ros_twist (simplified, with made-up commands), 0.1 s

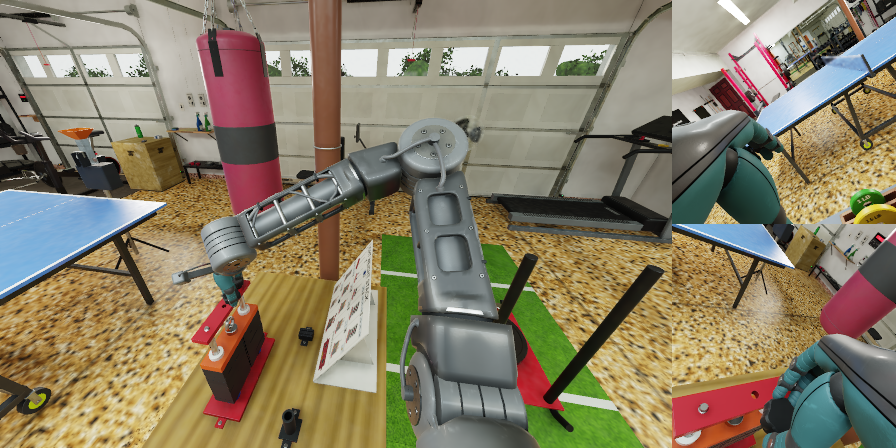R 448 -488 373, 0 0 -100, 61 -80 0, 33, tips 15 21 124, 24 68 126, 6 69 125, -10 43 56. L 499 341 367, 39 -1 -92, -92 0 -39, 96, tips 15 12 123, 21 -106 124, 4 -106 125, -13 -107 122. Base. Head -85 30. Camera 168 -90 803, 7 -86 -50, -100 -9 0

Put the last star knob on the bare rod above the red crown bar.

right_twist: {linear: {x: 0.120, y: 0.104, z: -0.013}, angular: {x: -0.01, y: 0.02, z: 0.68}}
right_gripper: {position: 0.018}
right_thumb: {thumb_x: 0.000, thumb_y: 0.000, thumb_z: 0.000}
right_index: {index_x: 0.000, index_y: 0.000, index_z: 0.000}
right_middle: {middle_x: 0.000, middle_y: 0.000, middle_z: 0.000}
right_ring: {ring_x: 0.000, ring_y: 0.000, ring_z: 0.000}
left_twist: {linear: {x: 0.000, y: 0.000, z: 0.000}, angular: {x: 0.00, y: 0.00, z: 0.00}}
left_gripper: {position: 0.096}
left_thumb: {thumb_x: 0.000, thumb_y: 0.000, thumb_z: 0.000}
left_index: {index_x: 0.000, index_y: 0.000, index_z: 0.000}
left_middle: {middle_x: 0.000, middle_y: 0.000, middle_z: 0.000}
left_ring: {ring_x: 0.000, ring_y: 0.000, ring_z: 0.000}
cmd_vel: {linear: {x: 0.000, y: 0.000}, angular: {z: 0.00}}
head: {pan: 0.00, tilt: 0.00}
